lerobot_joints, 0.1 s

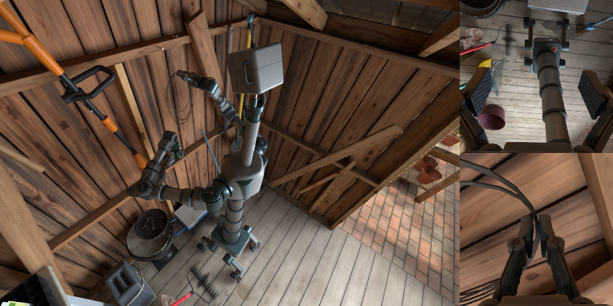R joints 101 18 -37 101 21 -96 -25, 544 -122 1736, 100 3 4, -2 -44 90, 7. L joints 85 32 -68 107 -89 109 -105, 440 108 1255, 0 0 -100, 0 -100 0, 96. Torso joints 558. Base. Camera -278 591 2241, 36 -57 -74, -81 -58 6
{"right_j1.pos": 101.3, "right_j2.pos": 17.6, "right_j3.pos": -36.8, "right_j4.pos": 100.9, "right_j5.pos": 21.0, "right_j6.pos": -95.8, "right_j7.pos": -25.2, "right_grip.pos": 7, "left_j1.pos": 84.9, "left_j2.pos": 31.8, "left_j3.pos": -68.4, "left_j4.pos": 107.4, "left_j5.pos": -88.9, "left_j6.pos": 109.1, "left_j7.pos": -105.1, "left_grip.pos": 100, "t1.pos": 558.5, "forward.pos": 0.0, "left.pos": 0.0, "turn_left.pos": 0.0}

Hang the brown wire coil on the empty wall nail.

{"right_j1.pos": 108.0, "right_j2.pos": 14.1, "right_j3.pos": -35.8, "right_j4.pos": 91.7, "right_j5.pos": 22.1, "right_j6.pos": -93.3, "right_j7.pos": -27.7, "right_grip.pos": 0, "left_j1.pos": 84.8, "left_j2.pos": 31.8, "left_j3.pos": -68.4, "left_j4.pos": 107.4, "left_j5.pos": -88.9, "left_j6.pos": 109.1, "left_j7.pos": -105.1, "left_grip.pos": 100, "t1.pos": 558.5, "forward.pos": -0.1, "left.pos": 0.0, "turn_left.pos": 0.0}
